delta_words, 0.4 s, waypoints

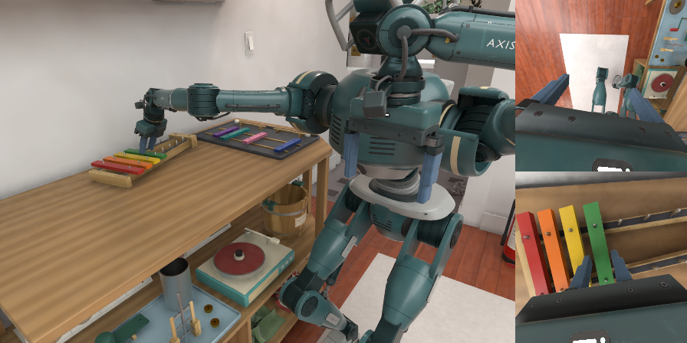R -422 407 1160, -38 91 18, 43 0 91, 36. L 183 226 460, 0 100 0, -65 0 76, 110. Base. Camera 476, -2 41 91, 100 4 0

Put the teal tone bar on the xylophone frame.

R right 32 up 35 away 33 cw 11 L right 0 B500500500
